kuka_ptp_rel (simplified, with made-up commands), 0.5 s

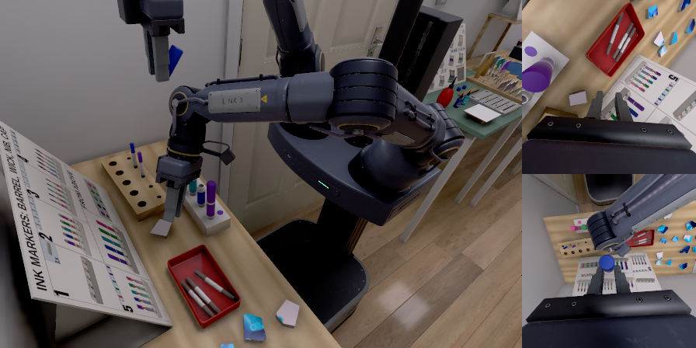R joints -31 43 -14 42 -10 103 22, 551 -81 400, 0 0 -100, 7 100 0, 19. L joints -14 66 34 76 -81 75 19, 573 -23 121, 38 27 -89, 72 52 46, 22. Torso joints 531. Base. Camera 760 401 631, -54 -54 -65, -77 62 12

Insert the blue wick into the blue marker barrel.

R: PTP_REL {A1 -0.01, A2 -0.03, A3 0.00, A4 0.13, A5 0.00, A6 -0.10, A7 0.02}
R: GRIP(0.0)
L: PTP_REL {A1 -11.78, A2 5.89, A3 3.94, A4 -11.34, A5 -2.50, A6 -5.12, A7 25.15}
